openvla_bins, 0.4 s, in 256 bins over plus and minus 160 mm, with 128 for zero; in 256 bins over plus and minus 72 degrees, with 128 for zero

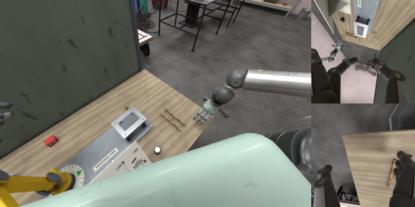R 313 54 713, 3 42 91, -70 66 -28, 126, tips 0 -86 138, 23 85 140, 0 85 140, -23 84 140. L -412 19 306, 56 5 83, -74 -42 53, 36, tips 0 31 145, 23 -103 129, 0 -22 147, -23 -102 129. Base. Camera 709, 0 -56 -83

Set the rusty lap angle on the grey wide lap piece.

128 128 128 128 128 128 255 128 128 128 128 128 128 128 128 128 128 128 128 110 138 113 132 130 128 54 128 126 128 128 129 128 128 128 128 128 127 128 128 128 128
